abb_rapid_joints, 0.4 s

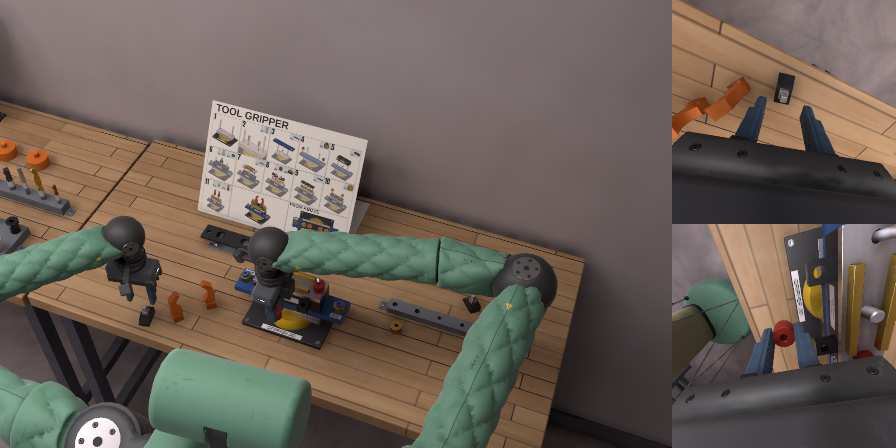R joints 98 13 -95 114 -84 84 10, 556 176 136, 0 0 -100, 100 0 0, 25. L joints 111 91 -114 130 -93 87 -129, 516 500 80, 0 -1 -100, -19 98 -1, 44. Torso joints 593. Base. Camera -379 -325 1566, 63 24 -74, 36 -93 0
T_ROB_R: MoveAbsJ [98.3,12.6,-94.8,113.6,-84.2,84.0,10.2], vmax, fine, tool0;
T_ROB_R: g_MoveTo 25.2;
T_ROB_L: MoveAbsJ [110.8,90.8,-114.2,130.1,-92.5,87.3,-129.5], vmax, fine, tool0;
T_ROB_L: g_MoveTo 43.9;
Set_torso [593.3];
Set_base [0.0,0.0,0.0];

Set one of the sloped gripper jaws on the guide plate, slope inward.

T_ROB_R: MoveAbsJ [101.0,8.3,-91.3,102.0,-80.0,87.8,3.2], vmax, fine, tool0;
T_ROB_R: g_MoveTo 0.0;
T_ROB_L: MoveAbsJ [110.8,90.9,-114.2,130.2,-92.6,87.3,-129.4], vmax, fine, tool0;
Set_base [0.0,-0.1,0.0];
